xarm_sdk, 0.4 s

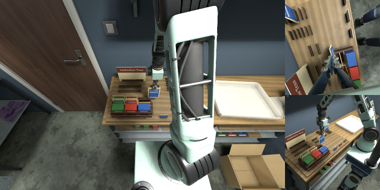R 462 52 1000, 0 -1 -100, -100 0 0, 0. Base. Head 0 55. Camera -8 135 1581, 57 0 -82, 0 -100 0
arm.set_servo_cartesian([462.4, 51.9, 999.9, -179.8, -0.4, -89.9])
arm.set_gripper_position(3)
base.move(0.0, 0.0, 0.0)
head.move(-0.1, 55.0)

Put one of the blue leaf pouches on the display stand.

arm.set_servo_cartesian([424.5, 103.8, 1002.5, -180.2, -0.2, -89.9])
arm.set_gripper_position(0)
base.move(-0.2, -0.2, 0.0)
